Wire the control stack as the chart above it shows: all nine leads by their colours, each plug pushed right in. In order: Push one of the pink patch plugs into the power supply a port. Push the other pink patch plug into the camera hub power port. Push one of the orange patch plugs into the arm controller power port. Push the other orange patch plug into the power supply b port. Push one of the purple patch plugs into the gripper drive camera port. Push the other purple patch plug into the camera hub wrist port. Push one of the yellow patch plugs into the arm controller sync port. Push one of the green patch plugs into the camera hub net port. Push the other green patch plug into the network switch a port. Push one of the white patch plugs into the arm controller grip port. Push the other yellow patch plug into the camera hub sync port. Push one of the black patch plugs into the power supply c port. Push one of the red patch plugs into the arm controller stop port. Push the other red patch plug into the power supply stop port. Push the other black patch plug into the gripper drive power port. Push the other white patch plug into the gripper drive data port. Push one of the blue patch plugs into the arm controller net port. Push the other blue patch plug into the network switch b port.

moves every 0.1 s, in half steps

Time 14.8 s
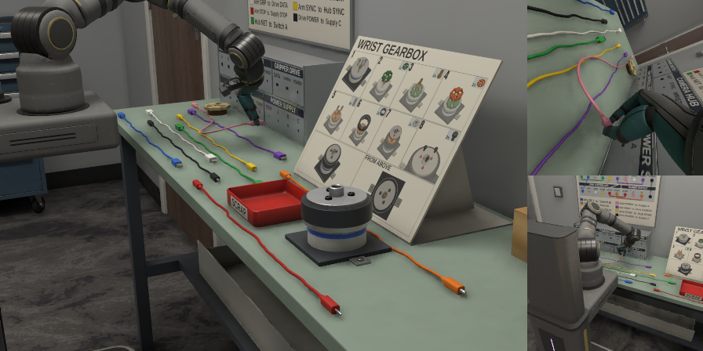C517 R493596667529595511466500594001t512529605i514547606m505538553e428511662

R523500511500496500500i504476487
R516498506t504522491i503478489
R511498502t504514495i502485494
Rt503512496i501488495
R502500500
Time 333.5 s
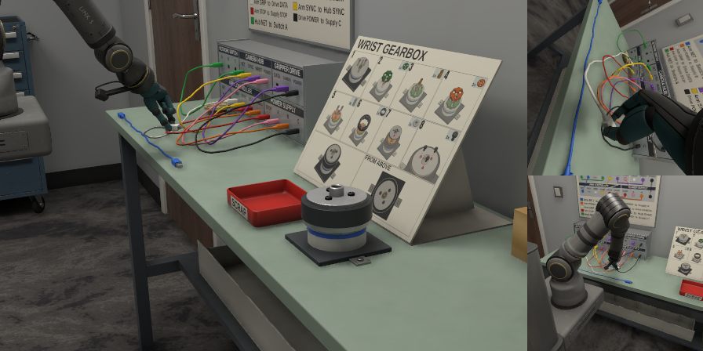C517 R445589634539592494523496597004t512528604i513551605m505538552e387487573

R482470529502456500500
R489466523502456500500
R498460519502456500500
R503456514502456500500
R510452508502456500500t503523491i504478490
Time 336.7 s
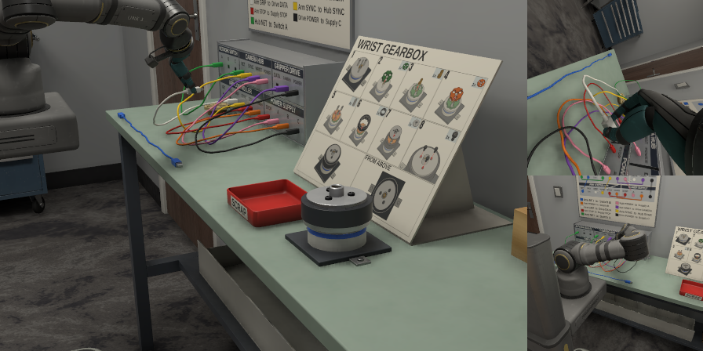C517 R459572652536591520463494593005t511527604i513552605m505538552e400516562

B540512500
B527508500
hold
hold
hold
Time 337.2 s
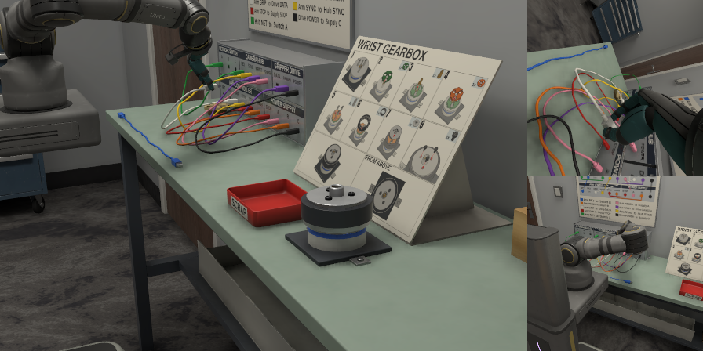C517 R466572658536591520463495593005t511527604i513552605m505538552e409516569

R500500500
hold
hold
hold
hold
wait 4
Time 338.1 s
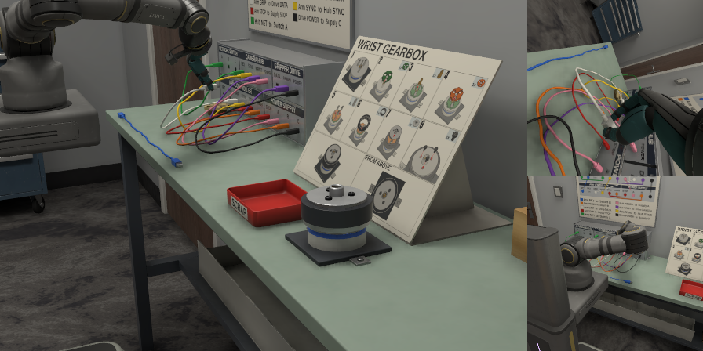C517 R466572658536591520463495593005t511527604i513552605m505538552e409516569

R507500502
R536500512
R569500521
R589502528499500502500
R589504530t502514495i502485494
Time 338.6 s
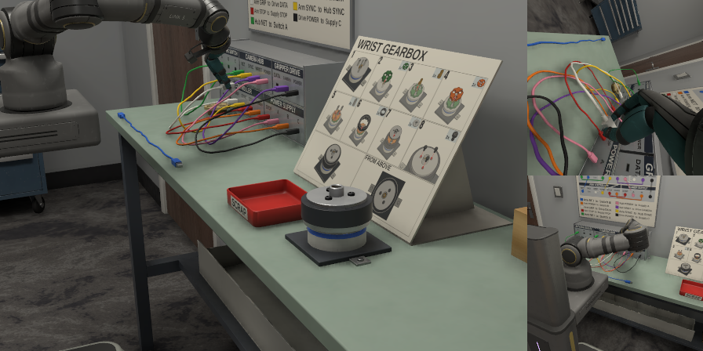C517 R478572662535592519463494593005t511527604i513551605m505538552e417518574

R583508527499500502500t502517494i503483493
R576510525t502520493i503480492
R563508524500500500500t503522491i504479490
R552506520t505524490i501477489
R539502515t508524490i499477488
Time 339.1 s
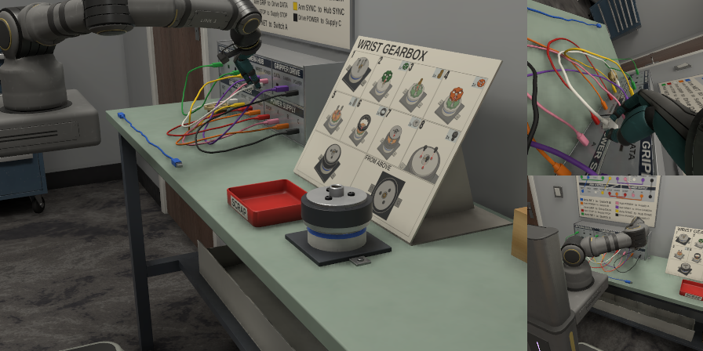C517 R493574667534592519463494593004t507528604i513550604m505538552e429522586

R529500511t509519494i502483493
R520500507t509512497i502490497
R514500505
Rt505513496
Rt501513496
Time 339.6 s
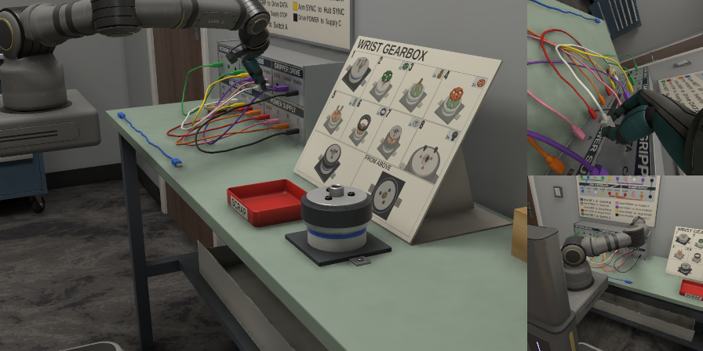C517 R497575669534592519463494593006t514527605i514551605m505538552e432523589

hold
hold
hold
hold
hold
R505498505498500499500
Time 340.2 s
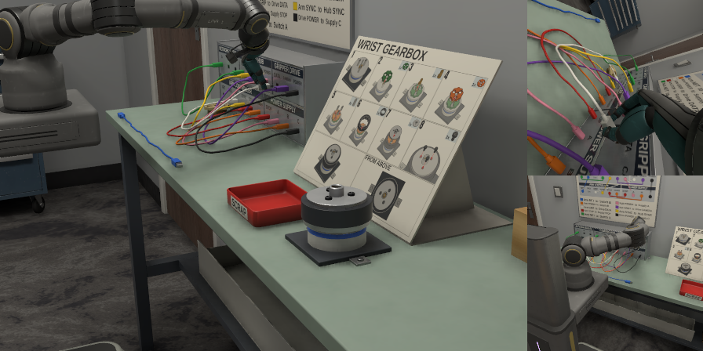C517 R497574669534592519463495593005t512527604i514551605m505538552e432523589

R510498508496500499500
R513498511496500499500
R514498509496500499500
R514500507
R514500505
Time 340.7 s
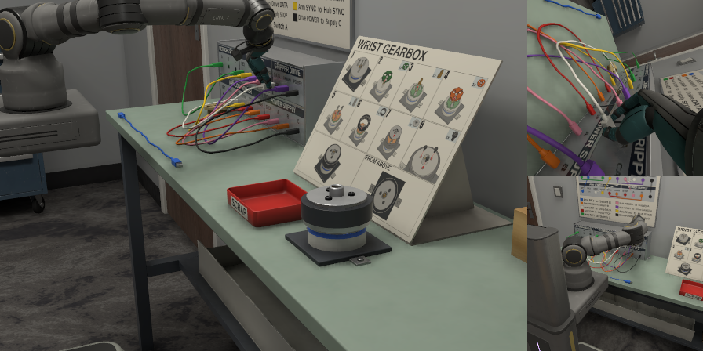C517 R500574671535592516463498593005t513527604i514551605m505538552e434522593

R512500505
R511500504t500514496i502487495
R511500504t499516495i502484494
R509500502t499519493i502482492
R507500502500500498500t499521492i502479491
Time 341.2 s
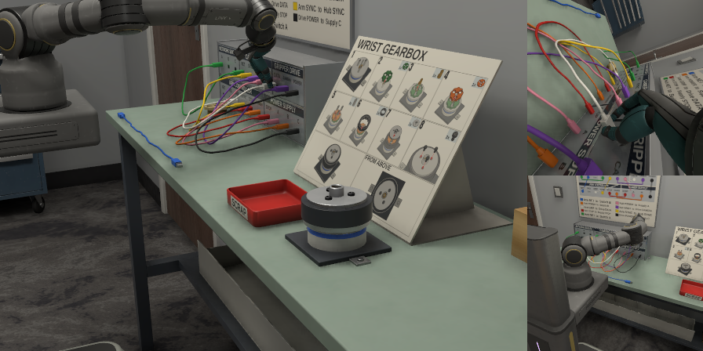C517 R501574671535592516462498593005t514527605i514551605m505538552e435523595

R506500501t500524490i504477489
Rt500526489i504475488
hold
hold
R513500501500498500500t500528487i505473486
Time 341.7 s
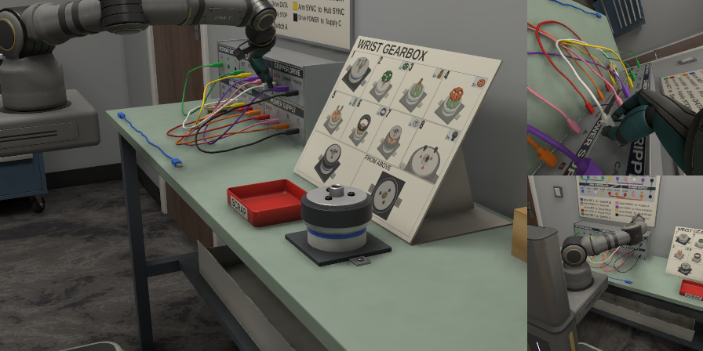C517 R501574671535592516462498593005t514527605i513551605m505538552e435523595

R519500504t501530486i506472484
R526502504502496500500t500530486i506471484
R526502504501496498500
R521502503
R517502504t502531484i505472485
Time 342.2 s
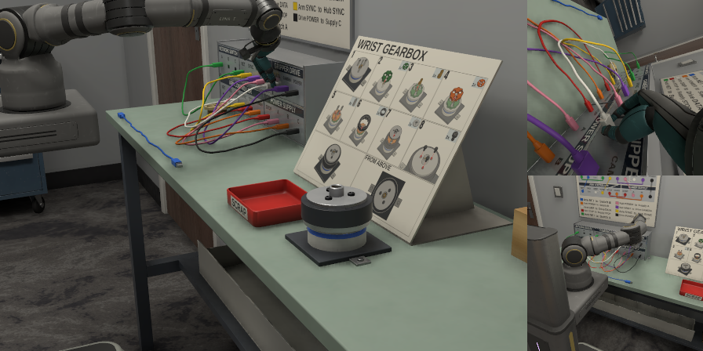C517 R503574672534592517459498591004t515528604i514550605m505538552e436524598

hold
hold
hold
R502502500
R493502498
R493502498
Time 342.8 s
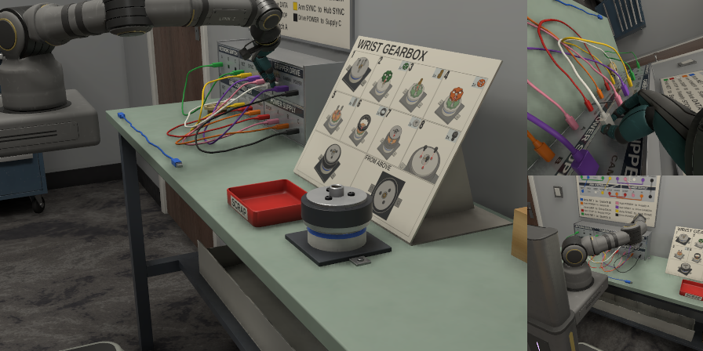C517 R503574671535592517459498591004t516528604i514551605m505538552e436524597

hold
R498500500t503527487i505474487
Rt501520492i503481492
Rt501514495i502487495
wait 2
R500500502t501512496i502488496
R502500501t500504499i500496499
Rt500499500i500501500
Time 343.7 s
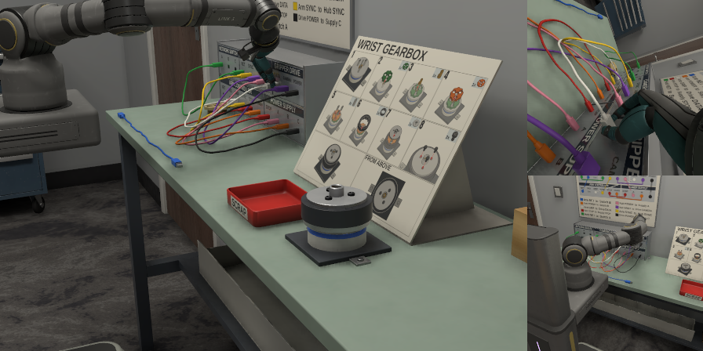C517 R503574671535592517460498591006t515527604i513552605m505538552e436524596

Rt500499500i500502500
R500498500t500499500i500502500
R498494499t500498500i500502500e501504498
R488478495t500494500i500505500m500500501
R477460489t499495500i500503500m500497503
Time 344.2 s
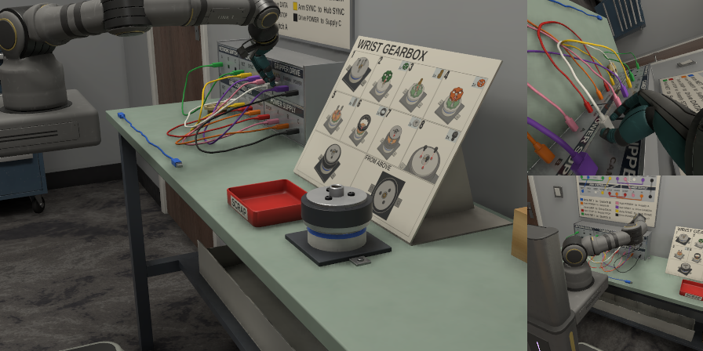C517 R502572671535592517460498591013t514522605i513557605m505538553e435524596

R458446481500502502500i500502500m500499505
R443446475499506504500t499499500i500501500m500500505
R441460475496516511500t499500500m500500505
R450476481494526518500
R464488488493532522500m500499503
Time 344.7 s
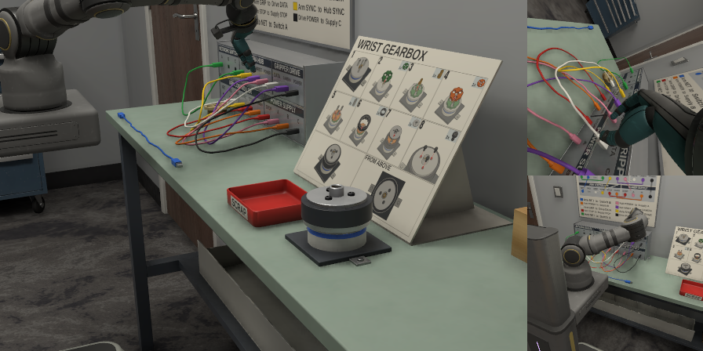C517 R490563666530595511471498596015t513520605i513558605m505536560e427514587

R475494492495534524500m500500502
R480498493495534524500
R484500494497534523500m500501501
R486500493499536523500m500501501e487480499
R486502493500536525500
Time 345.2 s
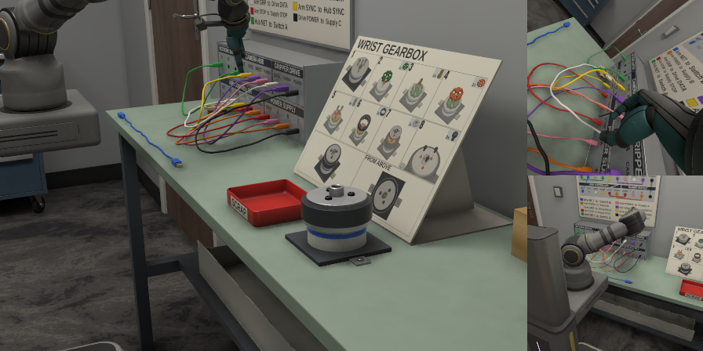C517 R485563664514599503499497600015t513520605i513558605m505536562e423506586

R488502493502536524500
R488502495504534524500
R488504493503534522500
R490504492505534521500
R488504493508536523500
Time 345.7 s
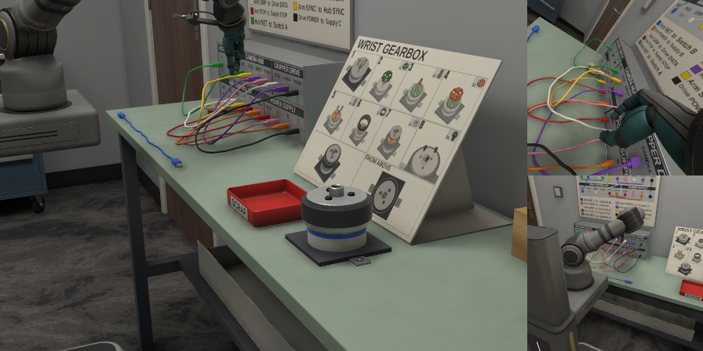C517 R482564663496600504528497596015t513520605i513558605m505537562e420502586

R490504494508536523500
R488504493509534522500
R488504493509534520500
R488504493511536520500
R488504493513536520500
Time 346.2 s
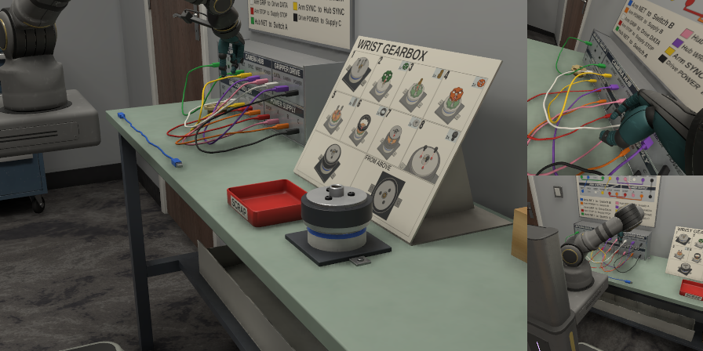C517 R478564661482597515554497584015t513520605i513558605m505537562e416499585

R487504491515534519500
R487504491514534517500
R487504491516536517500
R487504491516536517500
R487506491518534514500
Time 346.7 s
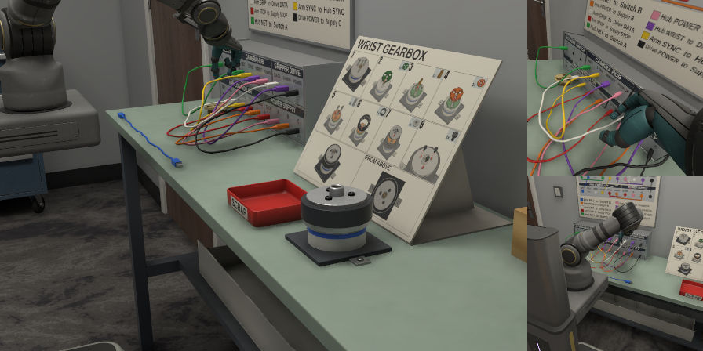C517 R475565660476591534576497565015t513520605i513558605m505537562e411496582

R487506491518534514500
R486506491519536512500
R486504491519534512500
R488504493516528508500
R493502496512520505500
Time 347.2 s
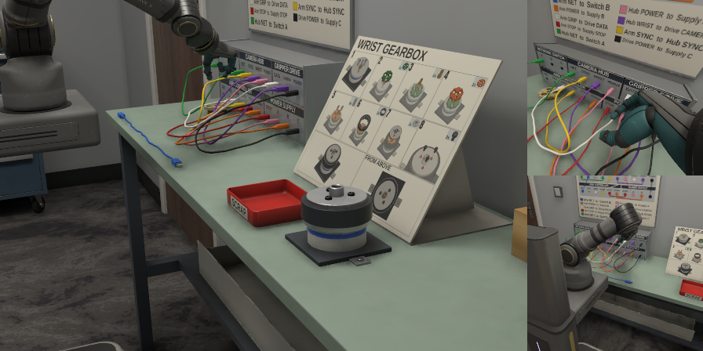C517 R472566658479583552590496543015t513520605i513558605m505537562e404496578

R497502497507510502500
hold
R500500500
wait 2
B500502500
B500508500
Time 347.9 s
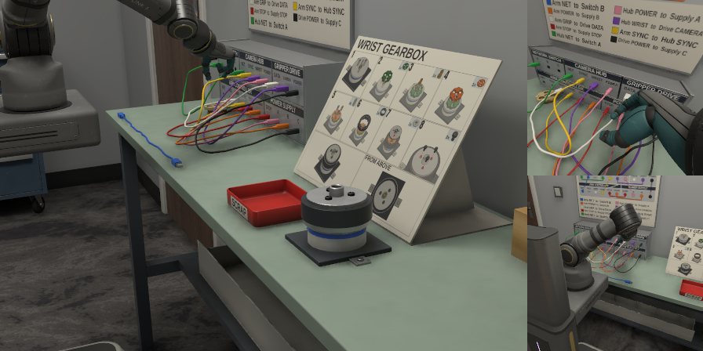C517 R472566658480582554592496540015t513520605i513558605m505537562e403496577

B501517500
B501527500
B501536500
B501544500
B502551500
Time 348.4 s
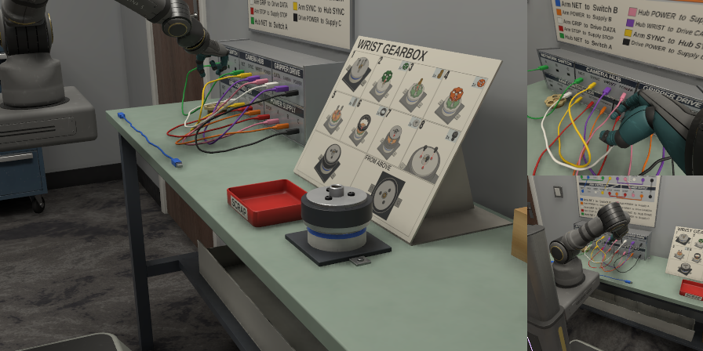C517 R466566672480582554592496540015t513520605i513558605m505537562e398496591

B502557500
B502562500
B502567499
B502570499
B502572500
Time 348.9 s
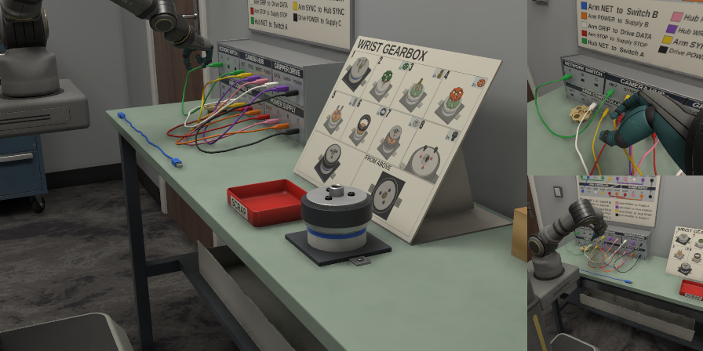C517 R455566703480582554592496540015t513520605i513558605m505537562e386496622

B502573500
B503572500
B503570500
B502567500
B502562499
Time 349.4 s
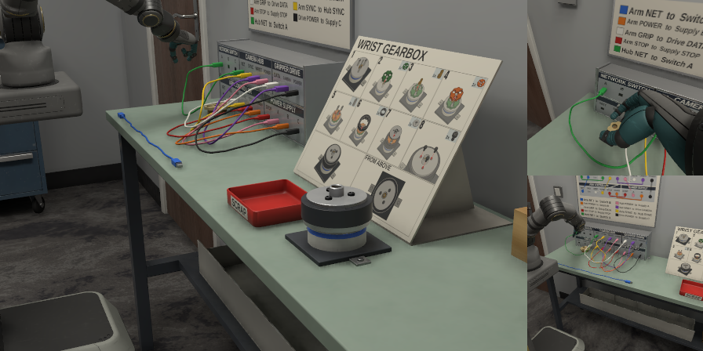C517 R442566738480582554592496540015t513520605i513558605m505537562e373496657

B502557499
B501550500
B501543500
B501535500
B501526500
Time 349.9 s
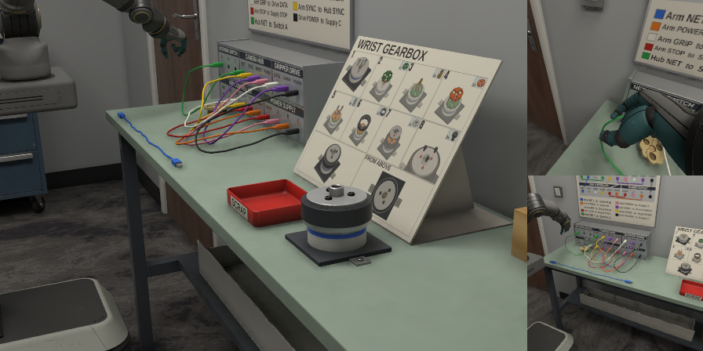C517 R433566762480582554592496540015t513520605i513558605m505537562e364496680

B500517500
hold
hold
hold
hold
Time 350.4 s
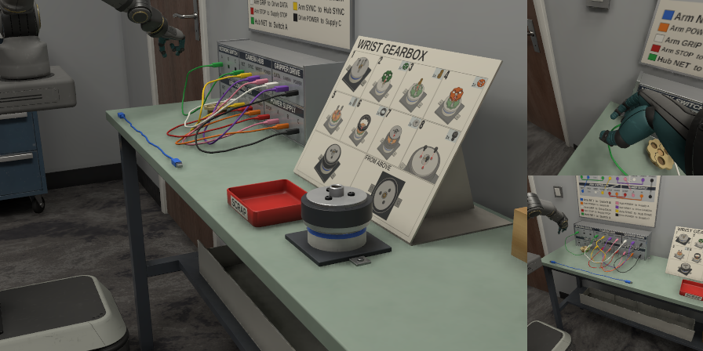C517 R431566765480582554592496540015t513520605i513558605m505537562e362496684

hold
hold
hold
R484504467t500503500i500498500
R465508432t500507499i501494499m500500499
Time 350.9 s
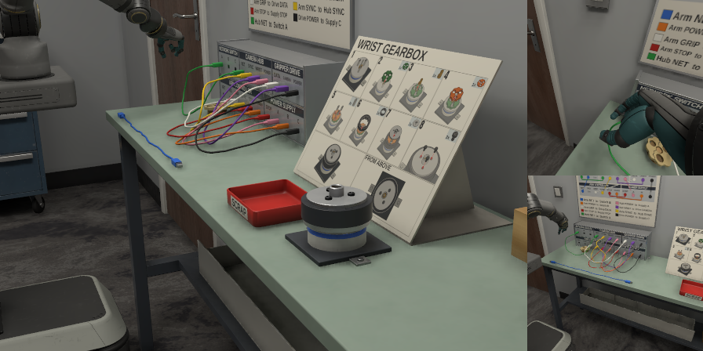C517 R430567762480582554592496540013t513522605i513558605m505537562e361496683

R456510410t500503500i500498500m500500501
R456510412t499499500i499501500m500500501
R458514426
R454518437
R452522446t500499500
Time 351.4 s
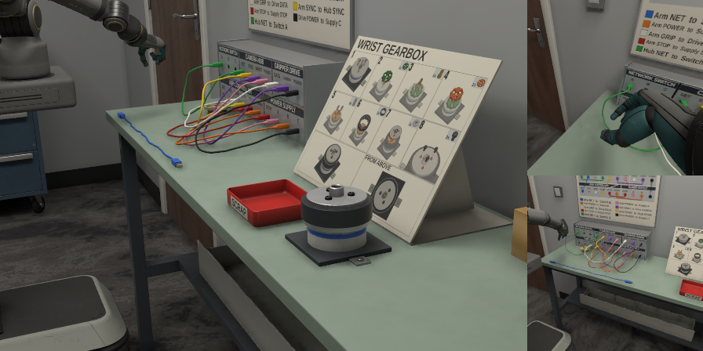C517 R419570744481582554592495540013t512522604i512557605m505537563e344501674

R448526447
R445546443
R442568440
R452586444
R462590454499498502500
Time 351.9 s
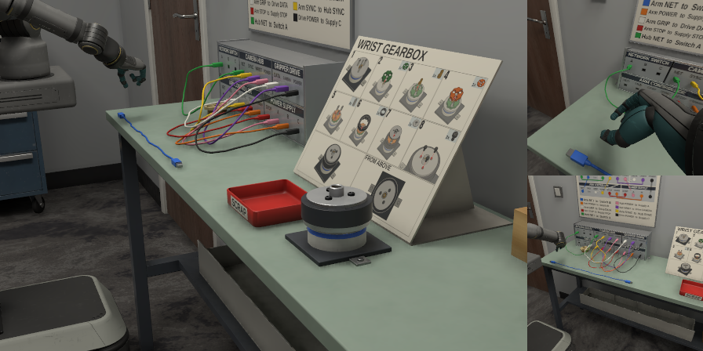C517 R406584731481581555592495540013t513522604i512557605m505537563e329509670

R476578467
R484558477
R493532487
R497514495
hold
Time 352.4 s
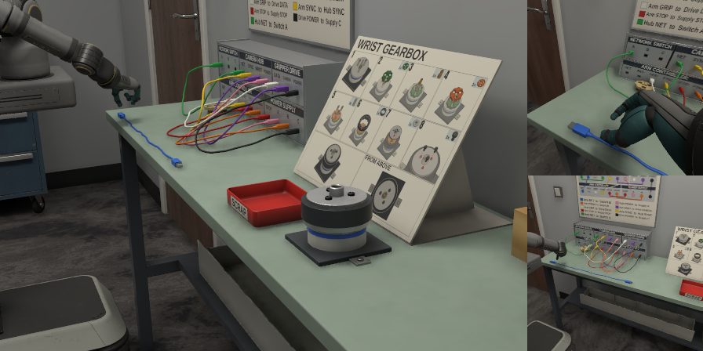C517 R403594727480582554591496540013t513522604i512557605m505537563e328516668

hold
hold
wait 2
R492510516
R481520533
R473528543
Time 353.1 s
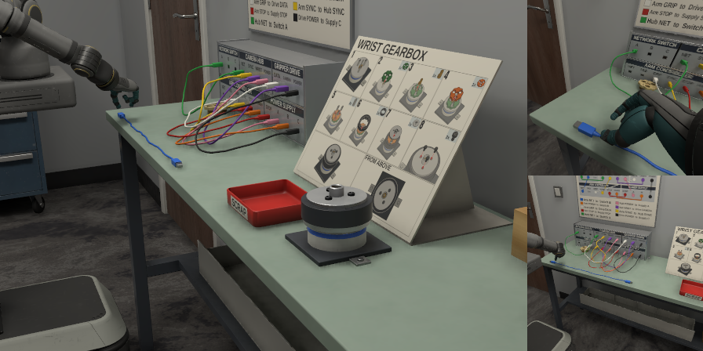C517 R401596731480582554591496540013t513522604i512557605m505537563e328516667

R475530543
R479532534
R487532524
R493530512
R497526505
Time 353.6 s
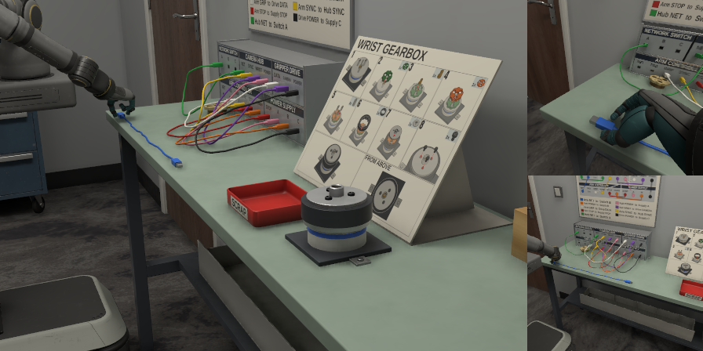C517 R397603737480582554591496540013t513522604i512557605m505537563e332519666

R500516502
hold
hold
Rt497501500i500498500
Rt497504500i500496500
Rt498504500
